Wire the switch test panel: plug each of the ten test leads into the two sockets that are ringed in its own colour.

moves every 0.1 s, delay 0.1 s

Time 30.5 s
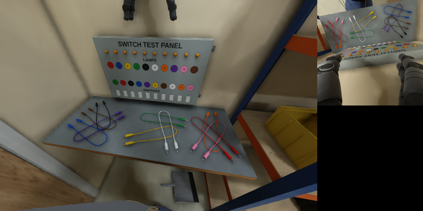C539 R492493385500600501407500536152t500408677i515590678m485590678e540427279 E522539

R499499499
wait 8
R499500497t500501500i500499500m500499500
R494506491t500509500i500491500m500491500e511499500
R488513484500499500500t500512500i500488500m500488500e521496498
R482520474501497499500t500511500i500489500m500489500e529495495
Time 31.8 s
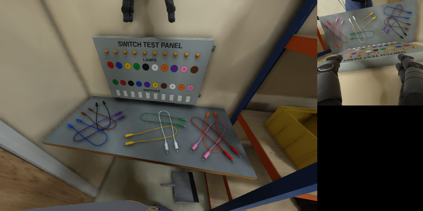C539 R490495382500600501407500536149t500413677i515585679m485585679e542427279 E522539

R476526465502496499500t500509499i500490499m500490499e535497500
R471532460501495500500t500507500i500489500m500489500e537503507
R470534458501494501500t500506500i500489500m500489500e533506512
R469536457501493500500t500506500i500489500m500489500e529510518
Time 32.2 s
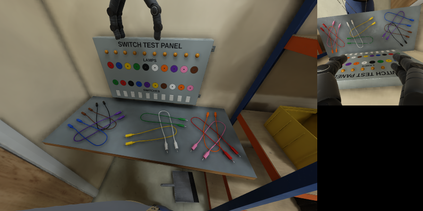C539 R479508368502600503405501530123t500425677i515571678m485571678e555425279 E522539

R469535457501493500500t500507500i500489500m500489500e522512523
R468535458501494500500t500507500i500489500m500489500e514512522
R469534459501494500500t500508500i500489500m500489500e507511519
R473530464501495500500t500508500i500489500m500489500e502510516
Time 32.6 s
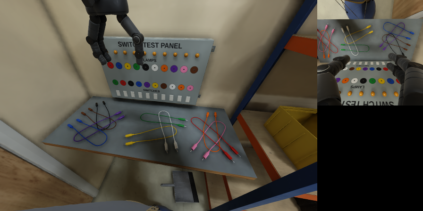C539 R466524349502600506402501520103t500433677i515558678m485558678e563429286 E522539

R477525469500497501500t500509499i500488497m500488497e499509515
R482519476499498501500t500509499i500488492m500488492
R488514483499498501500t500509500i500488487m500488487
R493508491t500509500i500488484m500488484
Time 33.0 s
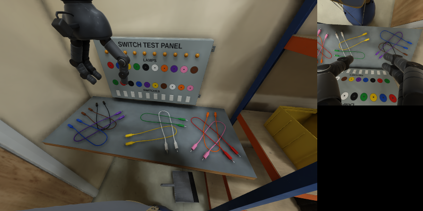C539 R457535337501600506401500516077t500443676i515543673m485543673e562433291 E522539

R496502496500500500500t500512494i500489489m500489489
R498500498t500512490i500489494m500489494
Rt500512486i500490499m500490499
Rt500512487i500494500m500494500
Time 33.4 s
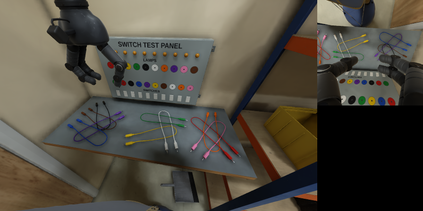C539 R456536335501600506401500515049t500458670i515529660m485529660e562433293 E522539

Rt500510491i500495500m500495500
Rt500508496i500496500m500496500
Rt500506499
R499498499t500505500
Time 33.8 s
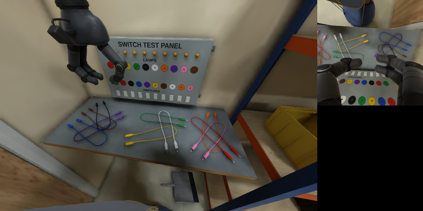C539 R456536335501600506401500515031t500470658i515523660m485523660e562434293 E522539

R498498498t500506500
Rt500504499i500498499m500498499
Rt500503500i500500499m500500499
Rt500502499i500498499m500498499
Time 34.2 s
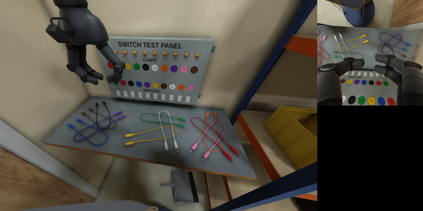C539 R456536335501600506401500515023t500476658i515521660m485521660e562433293 E522539

Rt500501500i500501500m500501500
Rt500501500
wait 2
R499500499e501497503
Re501495505
Re501495507
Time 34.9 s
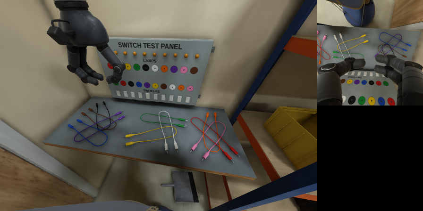C539 R456538335501600506401500515022t500477658i515521660m485521660e562434293 E522539

Re501496507
Re501495507
R500500499e501494508
Re501492509
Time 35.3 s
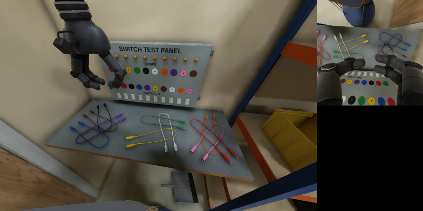C539 R456542335501600506401500515022t500477658i515521660m485521660e562436295 E522539

Re501492510
Re501492510
Re500491511
Re500490511
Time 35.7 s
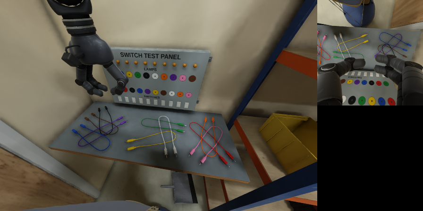C539 R456549335501600506401500515022t500477658i515521660m485521660e562439299 E522539

Re500490511
Re500490512
Re499489512
Re499489512
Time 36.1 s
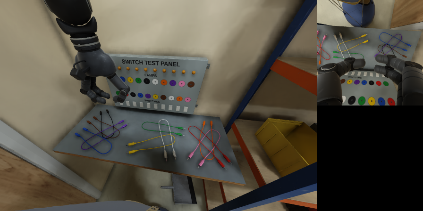C539 R456558335501600506401500515022t500477658i515521660m485521660e561442305 E522539

Re499489512
Re499489512
Re499489512
Re498489512
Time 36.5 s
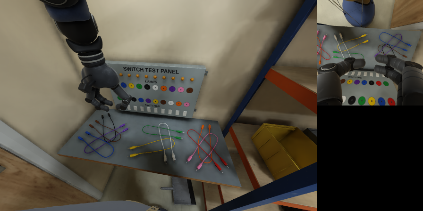C539 R456566335501600506401500515022t500477658i515521660m485521660e560446308 E522539

Re498490512
Re498490511
R500499500e498490510
Re498490510
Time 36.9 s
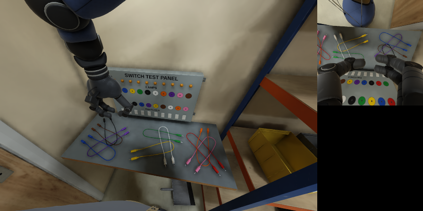C539 R456575335501600506401500515022t500477658i515521660m485521660e559451313 E522539

Re497490511
Re497490511
Re497490511
Re497491510
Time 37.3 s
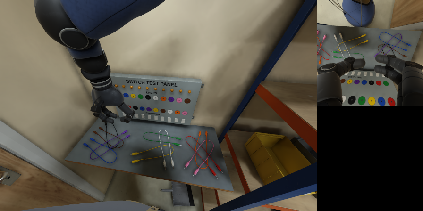C539 R456585335501600506401500515022t500477658i515521660m485521660e557455317 E522539

Re497491510
Re497491510
Re496491510
R499498498e496490509
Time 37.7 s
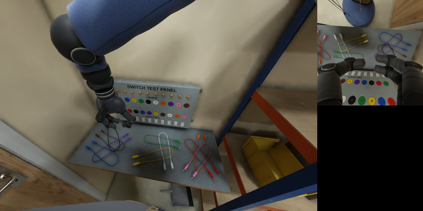C539 R456593335501600506401500516022t500477658i515521660m485521660e555459321 E522539

Re496491509
Re497491509
Re496492509
Re497493508
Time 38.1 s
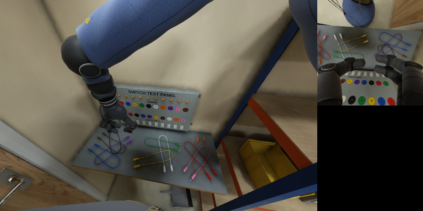C539 R456602335501600506401500516022t500477658i515521660m485521660e552464325 E522539

Re498495506
Re499496505
R500498499e499496505
Re499496504
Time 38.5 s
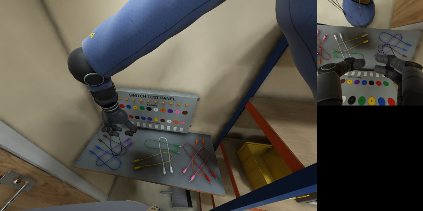C539 R456608334501600506401500516022t500477658i515521660m485521660e551467328 E522539

Re499497503
hold
R499498499e501499502
Re501499502
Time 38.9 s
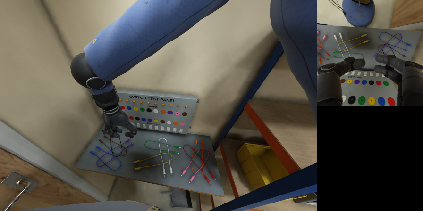C539 R456611334501600506401500515022t500477658i515521660m485521660e550468329 E522539

hold
hold
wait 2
R501499499
hold
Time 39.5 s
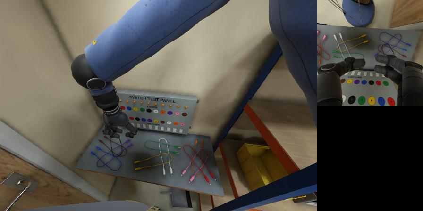C539 R456611334501600506401500515022t500477658i515521660m485521660e549468329 E522539

R501499500 B499501501
R503499500 B499501502
R503499500 B499502502
R504499501 B498502503
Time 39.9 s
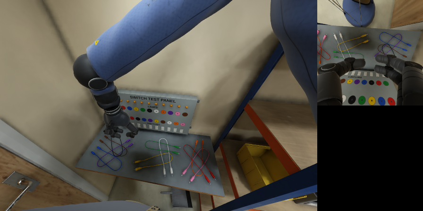C539 R457611335501600506401500515022t500477658i515521660m485521660e551468329 E522539

R505499502500501500500 B497502503
R506498501 B497503504
R507498501500501500500 B497504504
R507499502 B497504504
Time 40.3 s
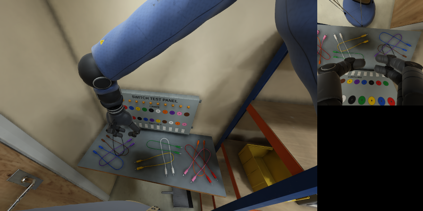C539 R459611336501600506401500516022t500477658i515521660m485521660e553468329 E522539

R509499503500501500500 B496504505
R510499502 B496504506
R510499502500501500500 B496504506
R511499503500502500500 B495505507
